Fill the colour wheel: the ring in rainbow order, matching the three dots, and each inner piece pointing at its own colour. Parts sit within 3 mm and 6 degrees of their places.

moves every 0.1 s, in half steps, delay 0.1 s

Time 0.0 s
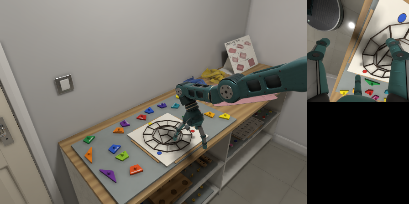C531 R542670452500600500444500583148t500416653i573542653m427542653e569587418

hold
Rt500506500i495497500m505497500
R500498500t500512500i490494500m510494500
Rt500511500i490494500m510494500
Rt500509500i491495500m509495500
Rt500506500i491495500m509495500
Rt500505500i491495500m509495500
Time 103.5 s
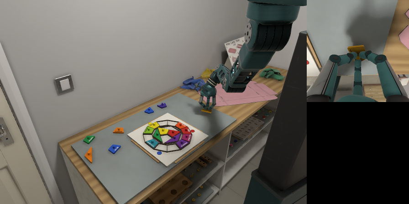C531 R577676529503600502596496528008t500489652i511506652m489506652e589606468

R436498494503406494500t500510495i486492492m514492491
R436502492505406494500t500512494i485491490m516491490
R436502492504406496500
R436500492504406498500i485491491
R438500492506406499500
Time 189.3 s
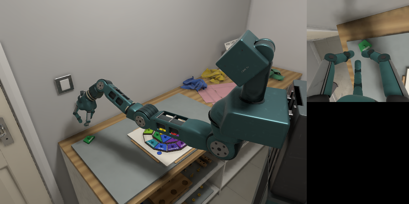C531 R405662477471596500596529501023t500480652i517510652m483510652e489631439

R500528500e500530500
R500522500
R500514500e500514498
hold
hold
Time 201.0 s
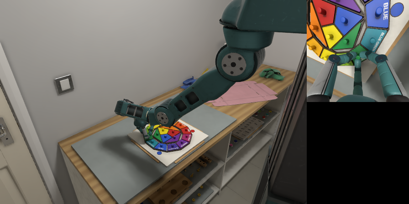C531 R487683475521597512417524449011t500487652i513507652m488507652e512613422

Rt500495500i504502500m496502500
Rt500495500i505503500m495503500
Rt500496500
R500500500i502501500m498501500
R500488500t500494500i506503500m493504500
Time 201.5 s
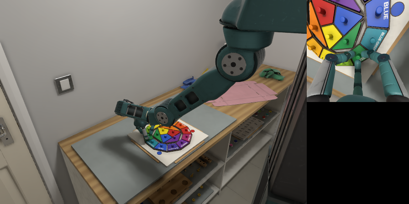C531 R487683475521597512417524449022t500481652i517510652m484509652e512613422

R500472500t500489500i512507500m487507500
R494458501500498500500t500485500i515508500m485509500
R482452502500496500500t500484500i514508500m486508500
R464438503502492498500i508505500
R444424503502490498500
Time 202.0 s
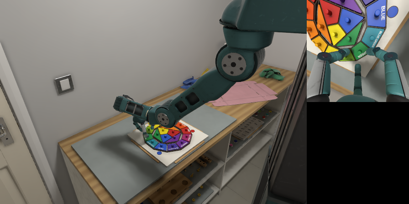C531 R484674475520597512418524447058t500463653i533519652m468519652e511613421

R427416503500486500500
R421416505498484500500
R424426501500486500500
R432438498500490500500
R450462495500494500500
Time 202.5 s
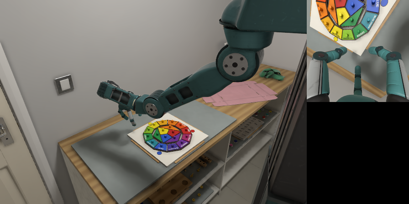C531 R466654476519597515425525438064t500460653i535520652m465520652e497600423

R466484495500496502500
R484500497
R494500499
R500500500500500500500
R500500500
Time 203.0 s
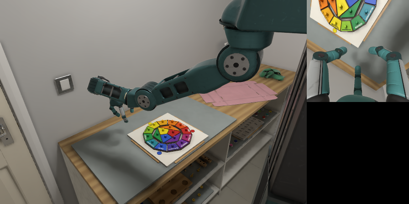C531 R460650475518597516427524436064t500460653i535520652m465520652e494595423

hold
hold
hold
hold
hold
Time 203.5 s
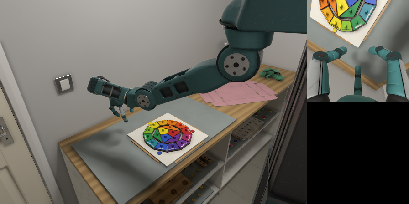C531 R460650475518597516427524436064t500460653i535520652m465520652e494595423

hold
hold
hold
hold
hold
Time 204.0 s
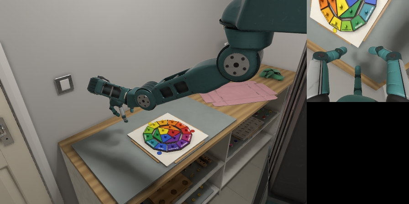C531 R460650475518597516427524436064t500460653i535520652m465520652e494595423

done
